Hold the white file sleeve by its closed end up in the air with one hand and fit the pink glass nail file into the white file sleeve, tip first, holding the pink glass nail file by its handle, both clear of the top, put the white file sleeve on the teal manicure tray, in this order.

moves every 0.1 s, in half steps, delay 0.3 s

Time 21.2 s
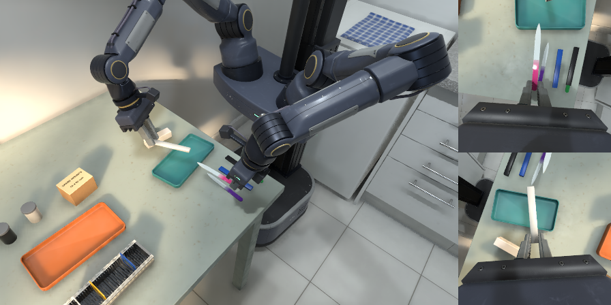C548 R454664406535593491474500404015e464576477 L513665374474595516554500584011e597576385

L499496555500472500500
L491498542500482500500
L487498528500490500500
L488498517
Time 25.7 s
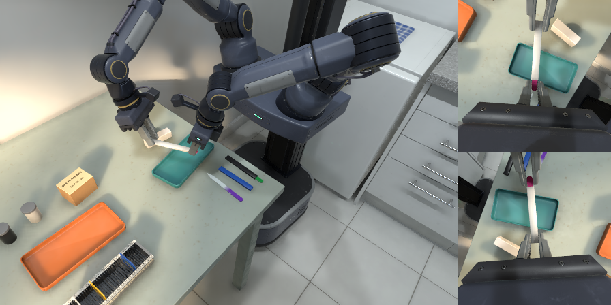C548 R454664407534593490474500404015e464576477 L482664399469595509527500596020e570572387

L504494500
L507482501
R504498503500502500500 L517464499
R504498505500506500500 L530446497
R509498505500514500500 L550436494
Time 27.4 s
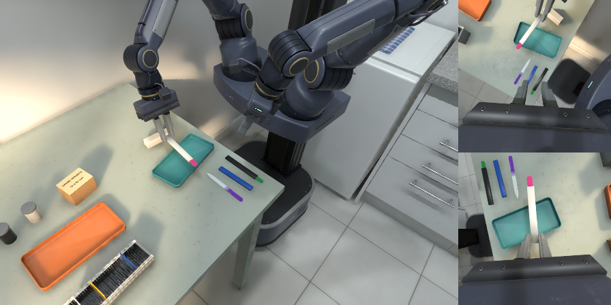C548 R465665411522593471421500439015e475562486 L516637395469595509527500596028e602554416

R522498514500540500500
R522498514500540500500
R522498514500540500500
R522500514500540500500
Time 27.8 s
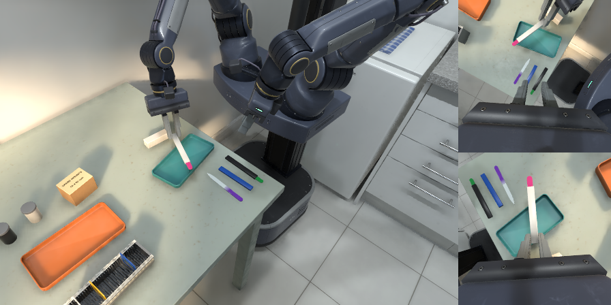C548 R469665413514593467408500461015e480558487 L516637395469595509527500596028e602554416

R522500514501540502500
R520500515500540500500
R523502516500540500500
R521504517498540501500
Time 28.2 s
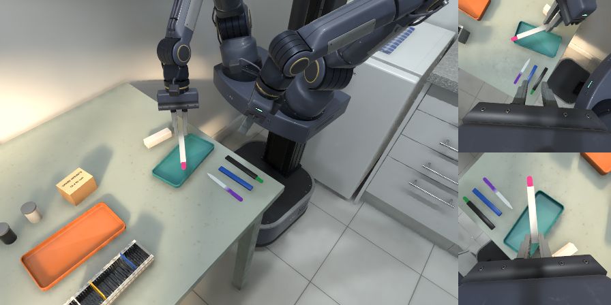C548 R473665416504593464401500489015e490555488 L516637395469595509527500596028e602554416

R523506516499540503500
R521512517500542500500e586506480
R521518517500540500500e595516471
R520532515500536500500e585524465
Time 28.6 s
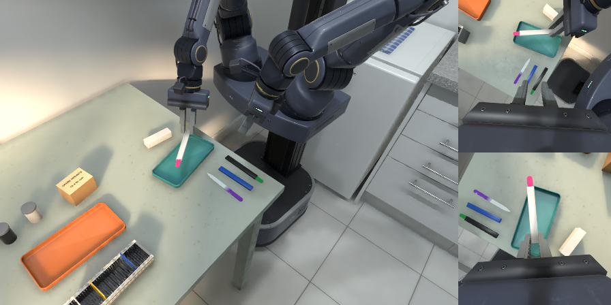C548 R478666419492593464402500521015e506552486 L516637395469595509527500596028e602554416

R517546512501530502500e562532458
R509552509500518500500e531530459
R504540505498508501500
R502524504
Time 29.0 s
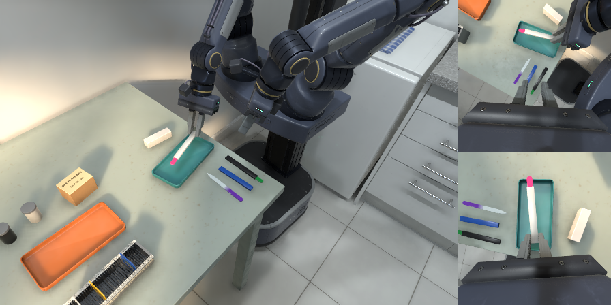C548 R482671421484593467410500543015e519555482 L516637395469595509527500596028e602554416

hold
hold
R499498503
hold
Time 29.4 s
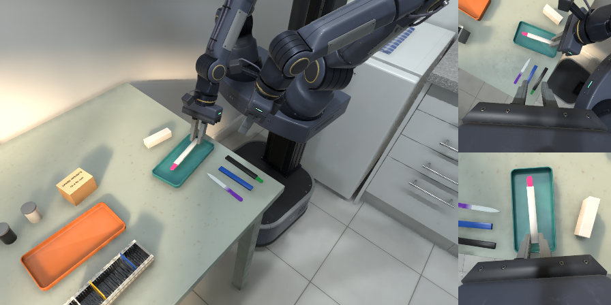C548 R483678421481593468413499549015e523560475 L516637395469595509527500596028e602554416

R499502503
R501508502
R501516502
R501522502
R499520503
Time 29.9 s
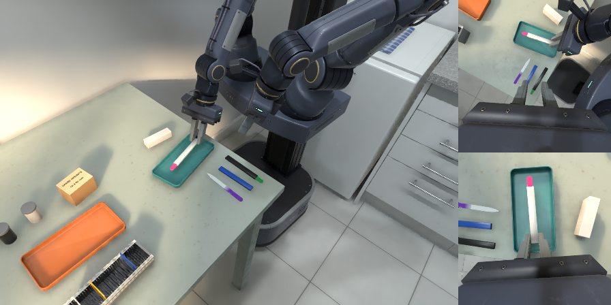C548 R482678422482593468413500549015e522560475 L516637395469595509527500596028e602554416

R501516502
R501510502499500498513
hold
hold
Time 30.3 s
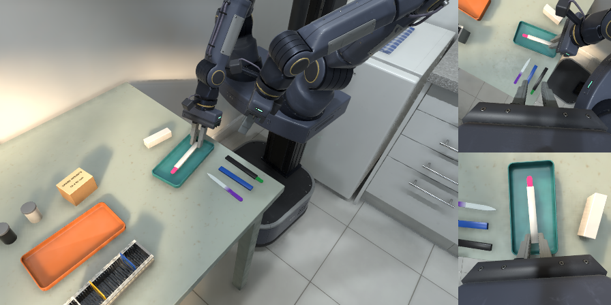C548 R483683422481593468413499549015e519561472 L516637395469595509527500596028e602554416

hold
hold
hold
R499492503
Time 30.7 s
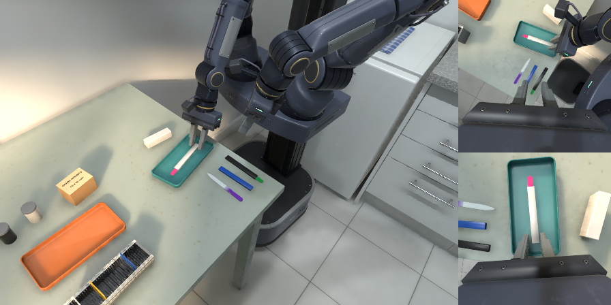C548 R483684421482593468413500549028e517562472 L516637395469595509527500596028e602554416

R499482503
R503462505
R505442511
R511426524
R520418539e580476571
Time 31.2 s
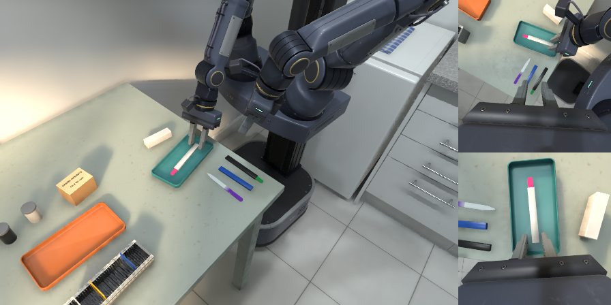C548 R482682421482593468413500549028e518561473 L516637395469595509527500596028e602554416

R527422549e579478578
R527432549e555478580
R521448541e530480570
R514464531e516486552
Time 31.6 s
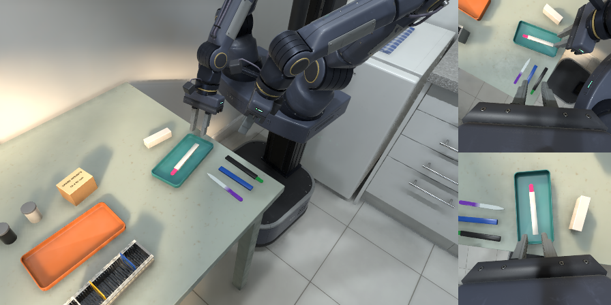C548 R486667427482593467413500549028e534555488 L516637395469595509527500596028e602554416

R508480518e507492530
R502492510e503498512
Re501500502
hold
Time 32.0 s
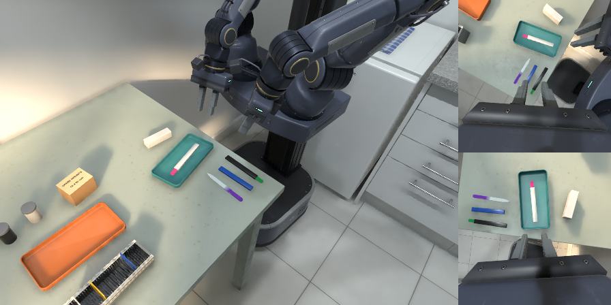C548 R490657434482593467413501549028e538552498 L516637395469595509527500596028e602554416

hold
hold
hold
hold
